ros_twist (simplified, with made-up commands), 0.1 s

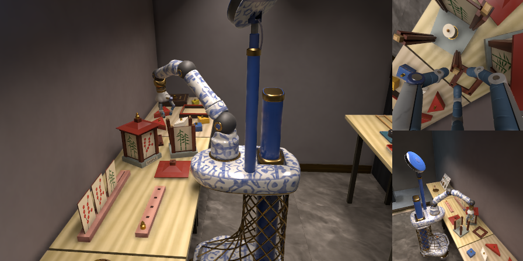R 441 -399 238, -10 -4 -99, 96 27 -10, 39, tips 0 -28 146, 24 14 147, -24 14 146. Base. Camera 6 1474 920, 12 -91 -39, -99 -12 -3

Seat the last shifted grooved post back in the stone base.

twist: {linear: {x: -0.019, y: -0.019, z: -0.114}, angular: {x: 0.06, y: -0.06, z: 0.01}}
gripper: {position: 0.040}
thumb: {thumb_x: 0.000, thumb_y: 0.000, thumb_z: 0.000}
index: {index_x: 0.000, index_y: 0.000, index_z: 0.000}
middle: {middle_x: 0.000, middle_y: 0.000, middle_z: 0.000}
cmd_vel: {linear: {x: 0.000, y: 0.000}, angular: {z: 0.00}}
